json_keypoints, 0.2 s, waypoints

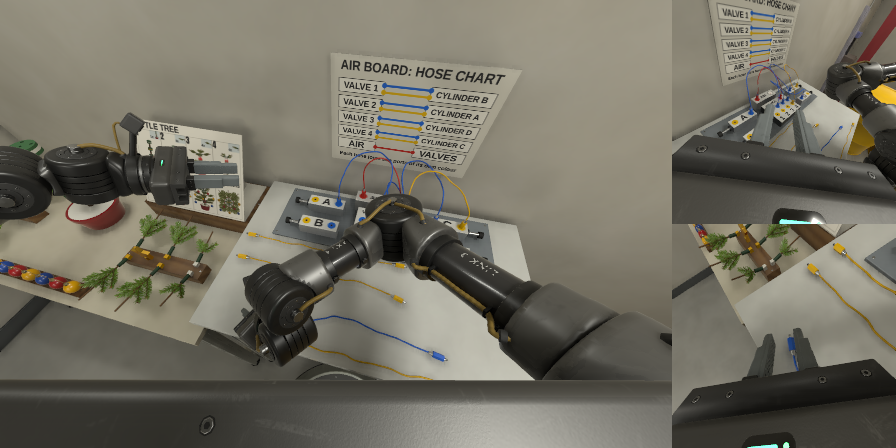R 305 195 94, 43 57 -70, 79 -61 0, 27. L 479 204 342, 33 -90 -28, -94 -34 1, 28. Base. Head 0 53. Camera 125 1 649, 61 0 -80, 0 -100 0
{"right": {"points": [253.5, 127.4, 177.9, 286.5, 209.7, 93.6, 323.8, 181.2, 93.5]}, "left": {"points": [440.0, 312.7, 375.6, 456.7, 196.1, 342.8, 501.4, 212.3, 342.2]}, "base": [0.0, 0.0, 0.000], "head": [0.002, 0.919]}

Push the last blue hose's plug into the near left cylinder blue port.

{"right": {"points": [255.7, 127.7, 160.7, 288.6, 210.0, 76.5, 325.9, 181.5, 76.3]}, "left": {"points": [440.0, 312.5, 375.6, 456.7, 195.9, 342.7, 501.4, 212.1, 342.2]}}
